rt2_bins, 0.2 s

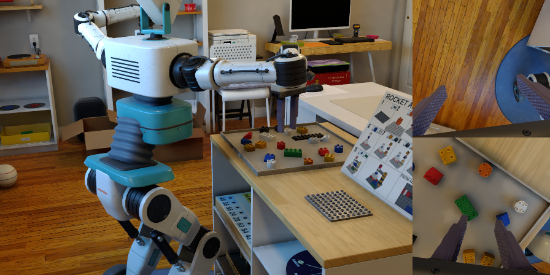R 362 -346 123, 0 1 -100, -100 7 1, 50. L 383 503 238, 0 0 -100, 0 -100 0, 128. Base. Camera -940 -1389 640, 63 71 -32, 74 -67 -3

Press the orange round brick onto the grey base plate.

0 127 89 110 128 128 86 156 128 128 128 128 128 128 0 128 128 128
